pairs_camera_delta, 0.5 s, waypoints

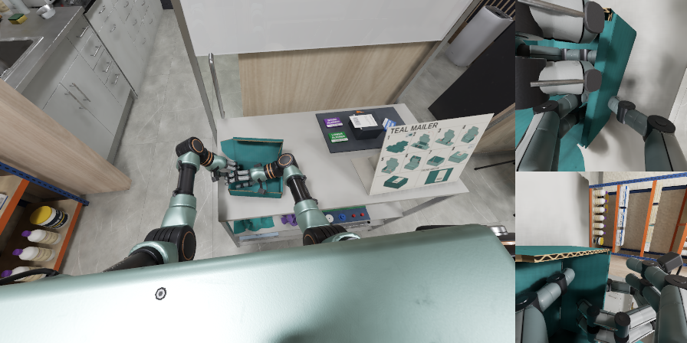R -98 49 768, -90 31 30, -40 -33 -86, 66, tips 0 -43 145, 12 40 147, -12 40 146. L -108 11 815, 52 37 77, -85 34 41, 14, tips 0 17 144, 12 -12 145, -12 -16 146. Base. Head -7 60. Camera 754, 0 -49 -87

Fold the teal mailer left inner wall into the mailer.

R: position x=-5 y=+0 z=-1 rotation rx=-0.1 ry=-1.2 rz=+0.4 grip=-15 thumb thumb_x=+0 thumb_y=+6 thumb_z=+0 index index_x=+0 index_y=+0 index_z=+0 middle middle_x=+0 middle_y=+0 middle_z=+0 | L: position x=+5 y=+3 z=+3 rotation rx=-0.2 ry=+0.7 rz=-0.5 grip=-14 thumb thumb_x=+0 thumb_y=-23 thumb_z=-10 index index_x=+0 index_y=+12 index_z=-5 middle middle_x=+0 middle_y=+15 middle_z=-6 | base forward=+0 left=+0 turn_left=+0.0
